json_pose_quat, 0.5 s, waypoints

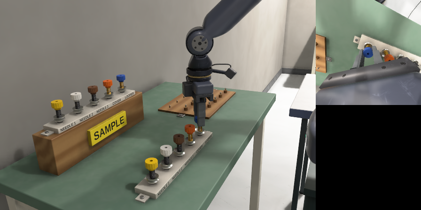R 448 189 63, 0 0 -100, -62 78 0, 26. Base. Camera 123 930 410, 50 -80 -35, -86 -51 -5
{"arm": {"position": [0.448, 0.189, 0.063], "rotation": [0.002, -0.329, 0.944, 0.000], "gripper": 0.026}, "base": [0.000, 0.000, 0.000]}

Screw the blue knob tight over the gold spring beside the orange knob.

{"arm": {"rotation": [0.001, -0.337, 0.941, 0.000], "gripper": 0.041}}
